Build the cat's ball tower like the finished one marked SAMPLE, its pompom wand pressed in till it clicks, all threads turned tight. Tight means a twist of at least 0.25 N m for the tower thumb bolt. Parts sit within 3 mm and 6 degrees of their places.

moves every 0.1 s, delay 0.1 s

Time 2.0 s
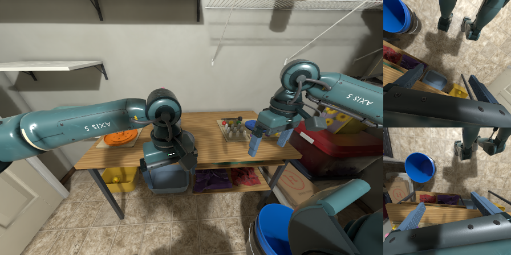C532 R556567324500600500407500463110e617534287 L483577306499600500407500463110e413530281

hold
B503500498
B511501494
B522501489
B534501483
B544501477
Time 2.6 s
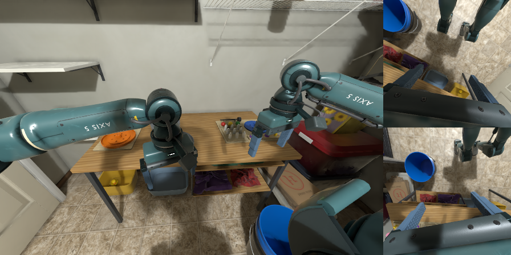C532 R556567324500600500407500463110e618534287 L483577306499600501407500463110e413531280

B552501472
B560502468
B566502465
B568501464
B569501464
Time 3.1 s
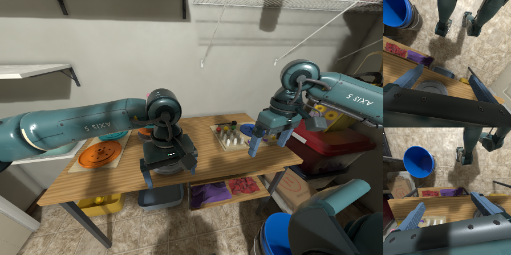C532 R556567324500600500407500463110e618534285 L483577306499600500407500463110e414530277

B568501464
B567501465
B561501468
B555501470
B548501474
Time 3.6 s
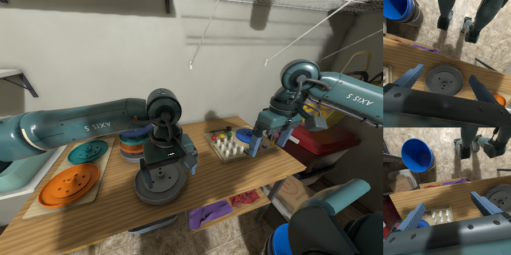C532 R556567324500600500407500463110e618534286 L483577306499600500407500463110e414530277

B538501480
B528502485
B517501491
hold
hold
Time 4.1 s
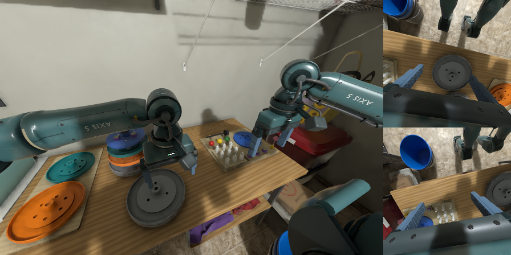C532 R556567324500600500407500463110e618534287 L483577306499600500407500463110e413530281

hold
hold
hold
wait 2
R500501500 L500501500
R500506500e500506500 L500506500e500506500
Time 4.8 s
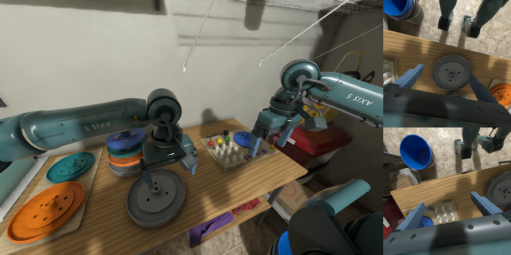C532 R556567324500600500407500463110e617534287 L483577306499600500407500463110e413530281

R500514500e500514500 L500514500e500514500
R500521500e500521500 L500522500e500521500
R500526500e500524500 L500526500e500524500
R500527500e500525499 L500527500e500525500
R500525500e500524500 L500524500e500524500
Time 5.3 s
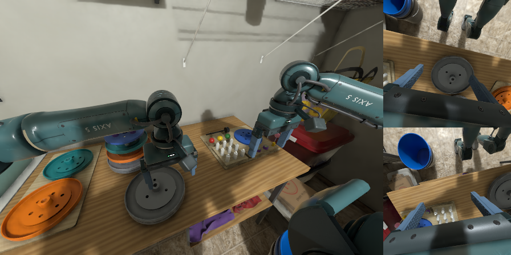C532 R556568324500600500407500463110e617534287 L483578306499600500407500463110e413531281

R500523500e500523500 L500523500e500524500
R500523500e500523500 L500523500e500523500
R500521500e500522500 L500522500e500522500
R500516500e499519501 L500516500e500519500
R500508500e499511501 L500508500e500511500
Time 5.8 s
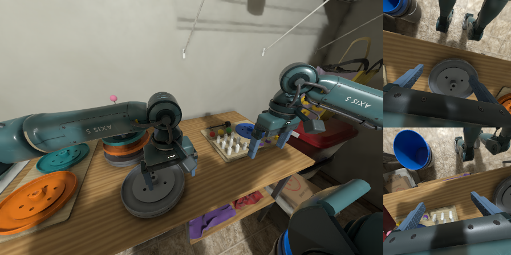C532 R556568324500600500407500463110e617534287 L483579306499600500407500463110e413531281

L500502500
hold
hold
hold
R500502502500505500460 L499501501499495500460
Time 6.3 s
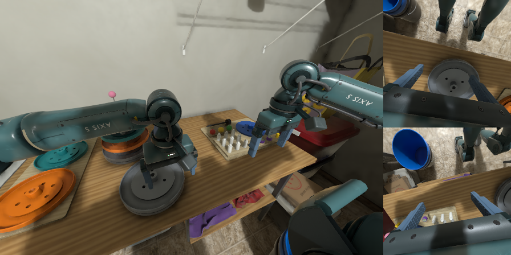C532 R556567324500600500407500463110e617534287 L483577306499600500407500463110e413531281

R499503505500510500460 L498502501497490499460
R498504508500515500460 L497503502496486498460
R498505509500518500460e497499505 L496503502496483497460
R498505509500520500460 L496503502496481497461
R498505509500520500460 L497503503496481497500
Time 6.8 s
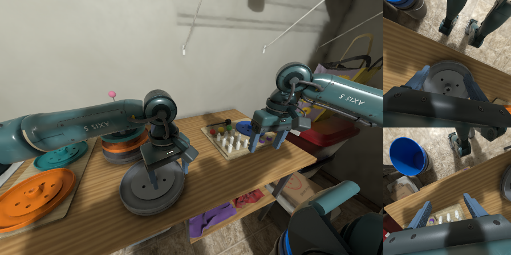C532 R555569327500600500401500485072e617533288 L481578307503600495418500443078e412532281

R498505509500520500468 L498503503496481497500
R498506509500519500500 L497503503496481496500
R498505509500519500500 L497503503496481496500
R498505509500520500500 L497503503497481496500
R498505509500520501500 L497503503497481496500
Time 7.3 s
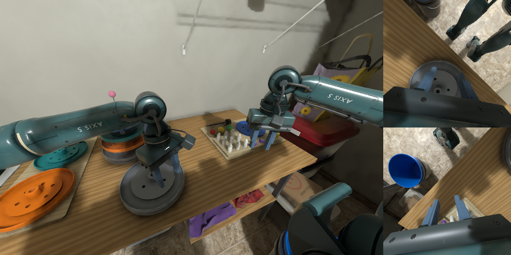C532 R554571332501600499402501521036e615531291 L480580308512599491442499419052e408535280

R498505509500520501500 L497503503498481495500
R498505509500519500500 L498502504498482495500
R498505510500519500500 L497502504498481495500
R498505510500519500500 L497503504498481495500
R498505509501520500500 L497503504499481495500
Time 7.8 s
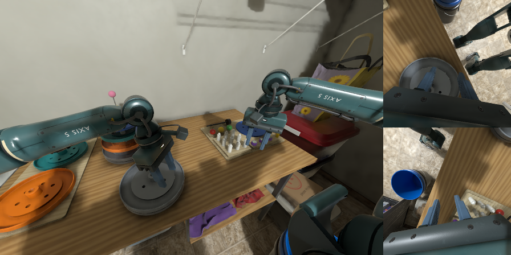C532 R553574337500600499416500554036e613530293 L478581310523597493473500404052e402538277

R497505509501520500500 L497503505499482495500
R498505509500519500500 L497503505499482495500
R498505509500519500500 L497503505500481495500
R498505509500520500500 L497502505500481495500
R498504509500520500500 L497502505501481495500
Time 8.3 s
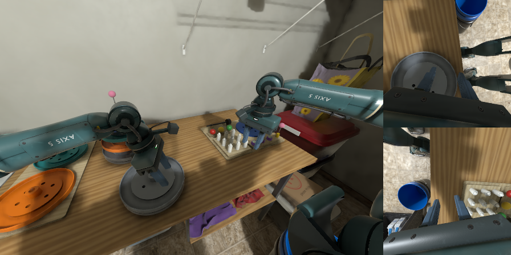C532 R552577341500600500440500580036e612528295 L477583313533594502506500400052e396540273

R498505509500519500500 L496503506501481495500
R498505509500519500500 L496503505501482495500
R498505509500520500500 L496503505501482495500
R497505510500520500500 L496503505502482495500
R498505510500519500500 L496503506502481496500
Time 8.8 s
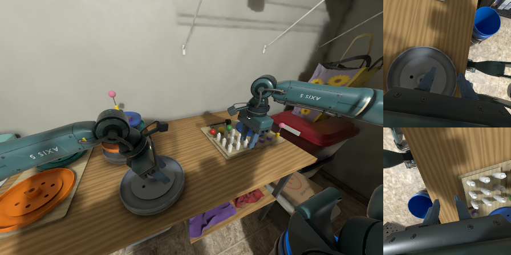C532 R551579346500600500472500596036e609527298 L475584316539591516539500408052e391543268

R498505509500519500500 L496502506502481496500e494498494
R498505509501519501500e497501504 L496502506503481496500
R498505509500520500500 L495502506504481496500
R498505509500520500500 L494503506503481496500
R497504509500519500500 L494502506503481496500
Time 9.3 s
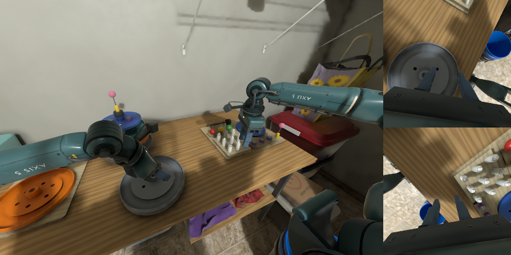C532 R550582351500600500507500600036e607526301 L472585319537587534568500427052e387543265

R498505509500519500500 L495502506504481497500
R498505509500520500500 L495502506504481497500
R498505510500520500500 L494503505504482497500
R498505510500519500500 L493503505504482498500
R498505509500519500500 L493503505505481498500
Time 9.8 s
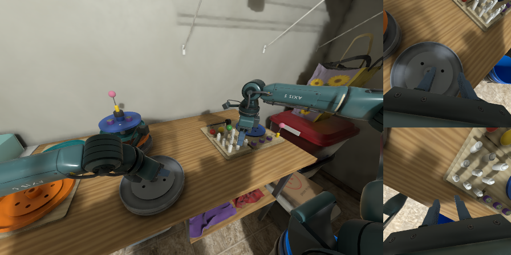C532 R549584356500600500541500591036e604525304 L469586322527581551588500453052e386545264

R498505509500519500500e496504505 L494502506505481498500e505503505
R498505509500520500500 L494503505505481498500
R498506509500520500500 L493503506505481499500
R498505509500520500500 L492504505505481500500
R498505509500519500500 L493504504505481500500
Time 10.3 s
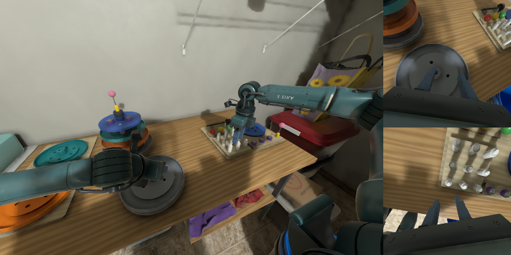C532 R548587361500600500571500571036e601526307 L466587325509575565599500486052e389548266

R498506509500519500500 L493505504505482500500
R498508509500519500500 L494508503504486500500
R498508509500518500500 L496509502502490500500
R498509507500515500500 L498506501501495500500
R499510505500511500500
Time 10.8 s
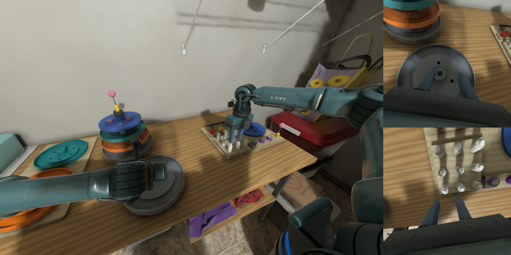C532 R547590365500600500590500543036e598526310 L463591326492571570599500511052e394552270

R500507502
R500503501
hold
hold
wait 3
R497507501
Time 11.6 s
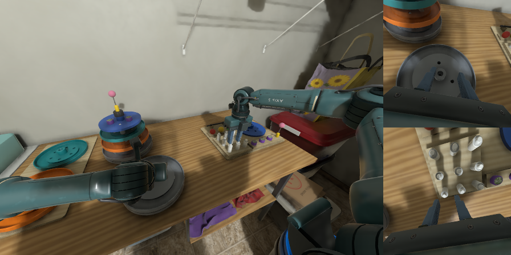C532 R546593366500600500593500537036e597526311 L463591326492571570599500511052e394553270

R494513503
R495517503e493501506
R497516502e495500504
R498515501
R499512500
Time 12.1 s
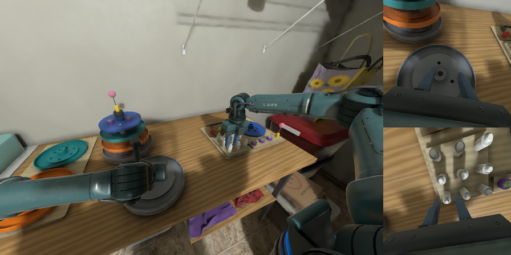C532 R544600367500600500593500537036e594527313 L463591326492571570599500511052e394553270

R500507500
hold
hold
hold
R500500500500500500478
hold
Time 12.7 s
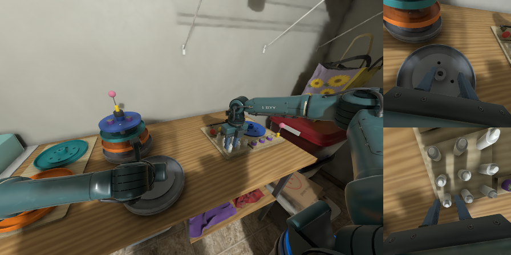C532 R544603367500600500593500537035e594528314 L463591326492571570599500511052e394553270

hold
hold
hold
hold
R499494500 L493500499
R498484499 L480501498500499500500
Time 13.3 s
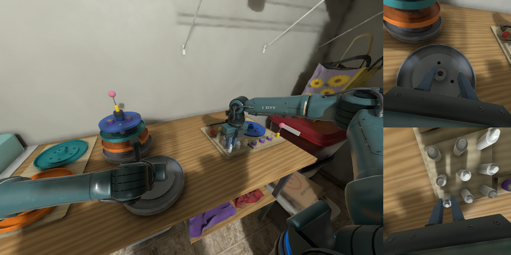C532 R544602367500600500593500537018e594528314 L463591326492571570599500511052e394553270

R489477494 L466501496e474494477
R474478486 L455500493500499500500
R461483479 L447500492500499500500
R455491476 L445501492
R453496475 L445501493500499500500
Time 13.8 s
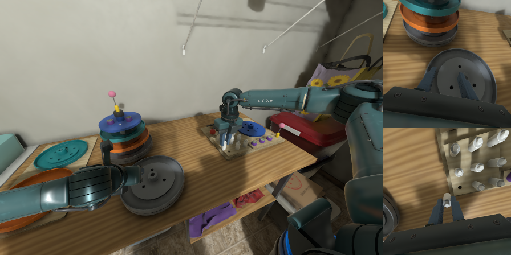C532 R533593361500600500593500537018e592524315 L442592323491571570599500513052e380551256

R452498474e474489512 L446500493500498500500e474492451
R451497474e470488512 L445500492e478490450
R453497475e468489511 L446500492500499500500e484492450
R453498475 L445501493500499500500e487494452
R452497475500500500500 L446501493500499500500e491495455
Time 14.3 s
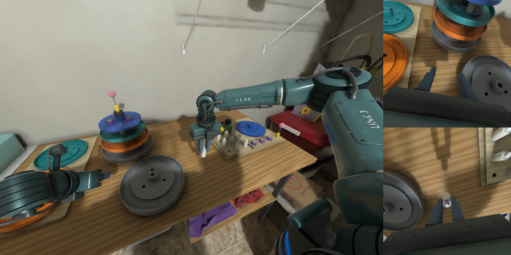C532 R507591348500600500593500537018e578519321 L413592319490571570599500515052e367547230

R452497474 L446501493500499500500e494493459
R451497474 L445500492500498500500
R452498475 L445500492
R452498475 L445500493
R453498475 L446501493500499500500
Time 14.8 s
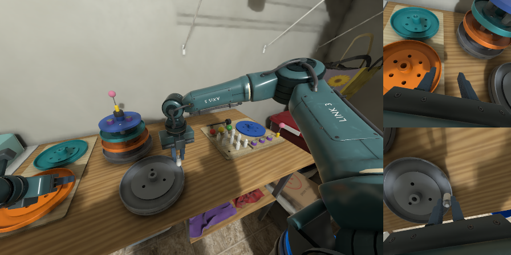C532 R482590334500600500593500537018e556515325 L385592315488571569599500517052e364544209

R453497475 L447501493501498501500
R453497475 L455504494
R454499475 L469509495
R461503479 L482509497
R472507486 L493505499
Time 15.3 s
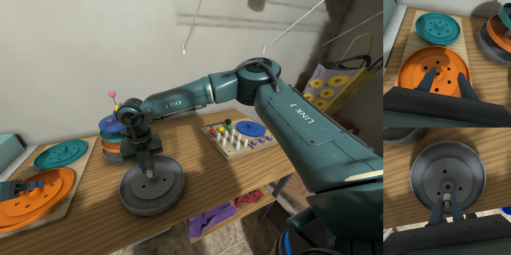C532 R458589321500600500593500537018e533515324 L363595312487571570598500518052e365544200

R484507492
hold
hold
hold
hold
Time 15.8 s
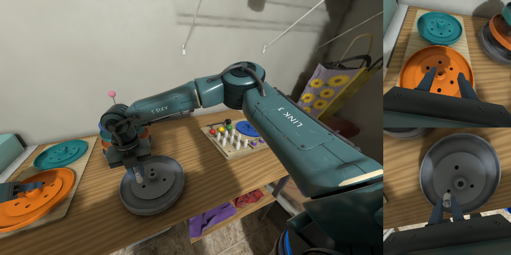C532 R452591318500600500593500537018e525517322 L362595312487571570598500518052e365544200

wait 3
R502509501
R503517501
R503520501e499505501
R501515500e498502500
R501512500e498504501
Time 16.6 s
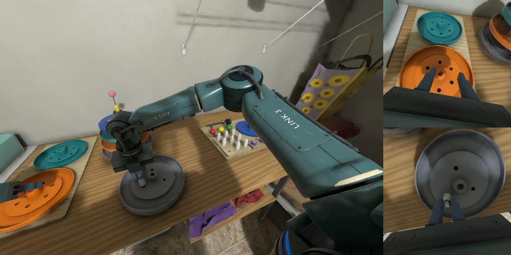C532 R453597319500600500593500537018e525518323 L362595312487571570598500518052e365544200

R500509500
R500506500
hold
R500501500
hold
R500501500500500500517
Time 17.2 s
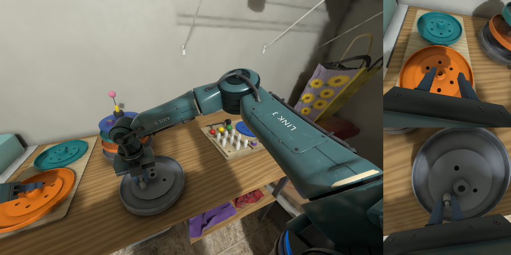C532 R453601319500600500593500537018e524520323 L362595312487571570598500518052e365544200

hold
hold
hold
R500498500
R500489500
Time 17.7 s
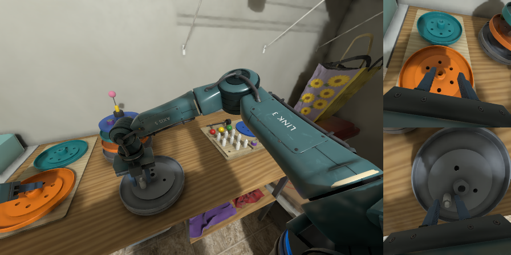C532 R453601319500600500593500537035e524520323 L362595312487571570598500518052e365544200

R502479501
R511471508
R521469515
R534479524
R542492529
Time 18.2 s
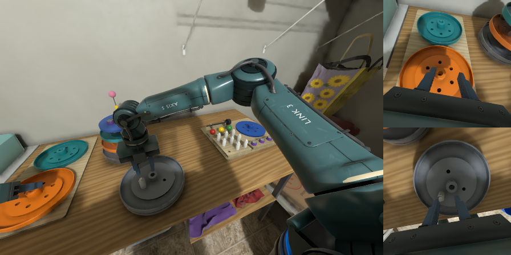C532 R459589323500600501593500537035e530515323 L362595312487571570598500518052e365544200

R547501532
R547503533
R547503533
R546502532
R546503532e538504496
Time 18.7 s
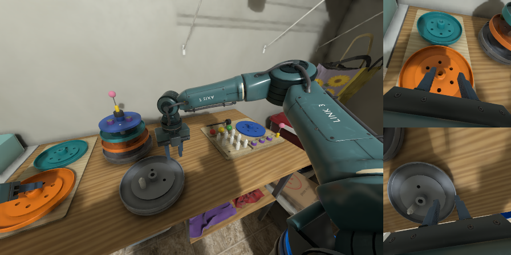C532 R483589340500600500593500537035e553516326 L362595312487571570598500518052e365544200

R547503533e536504494
R547502533e534506494
R546502533e532507493
R546503533e528508493
R546503532e525509493
